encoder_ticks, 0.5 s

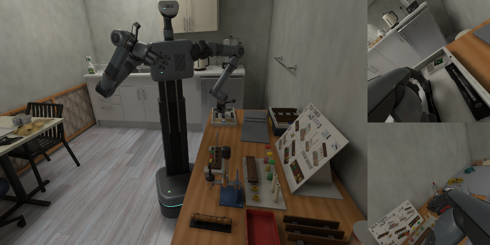R joints 31 47 2 133 77 -77 75, 513 -100 547, -6 83 -55, 100 6 -2, 96, tips 17 -13 122, 29 106 123, 6 107 125, -18 107 121. L joints -36 84 -49 132 42 -72 -142, 23 387 9, 0 2 -100, 97 -24 -1, 26, tips 17 -17 107, 27 -75 109, 6 -44 75, -13 -40 67. Torso joints 781. Base. Camera 1488 -211 662, -90 17 -41, 21 98 -6
2402,2584,2075,3556,2920,1171,2901,96,17,-13,122,29,106,123,6,107,125,-18,107,121,1644,3005,1495,3549,2526,1234,432,26,17,-17,107,27,-75,109,6,-44,75,-13,-40,67,781,0,0,2048

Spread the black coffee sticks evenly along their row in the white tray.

2402,2584,2074,3556,2920,1171,2902,96,17,-13,122,29,106,124,6,107,125,-18,107,121,1621,3062,1514,3598,2542,1249,452,26,17,-18,108,27,-75,109,6,-44,75,-13,-40,67,781,0,0,2048
